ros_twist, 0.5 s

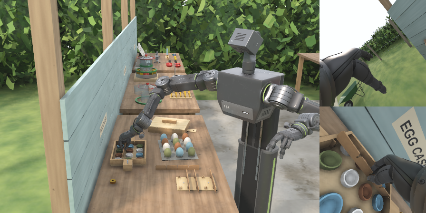R 496 -479 43, -4 -19 -98, 80 -60 8, 0, tips 12 34 104, 20 46 105, 5 46 106, -8 35 49, -18 34 45. L 420 400 322, 57 -5 -82, -81 8 -57, 81, tips 13 11 103, 20 -89 104, 5 -90 105, -8 -34 56, -18 -32 50. Base. Camera 1494 976 882, -62 -72 -32, -76 65 0

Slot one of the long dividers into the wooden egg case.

right_twist: {linear: {x: 0.000, y: 0.001, z: -0.011}, angular: {x: -0.07, y: 0.07, z: 0.00}}
right_gripper: {position: 0.000}
right_thumb: {thumb_x: 0.000, thumb_y: 0.000, thumb_z: 0.000}
right_index: {index_x: 0.000, index_y: 0.000, index_z: 0.000}
right_middle: {middle_x: 0.000, middle_y: 0.000, middle_z: 0.000}
right_ring: {ring_x: 0.000, ring_y: 0.000, ring_z: 0.000}
right_little: {little_x: 0.000, little_y: 0.000, little_z: 0.000}
left_twist: {linear: {x: 0.000, y: 0.000, z: 0.000}, angular: {x: 0.00, y: 0.00, z: 0.00}}
left_gripper: {position: 0.081}
left_thumb: {thumb_x: 0.000, thumb_y: 0.000, thumb_z: 0.000}
left_index: {index_x: 0.000, index_y: 0.000, index_z: 0.000}
left_middle: {middle_x: 0.000, middle_y: 0.000, middle_z: 0.000}
left_ring: {ring_x: 0.000, ring_y: 0.000, ring_z: 0.000}
left_little: {little_x: 0.000, little_y: 0.000, little_z: 0.000}
cmd_vel: {linear: {x: 0.000, y: 0.000}, angular: {z: 0.000}}
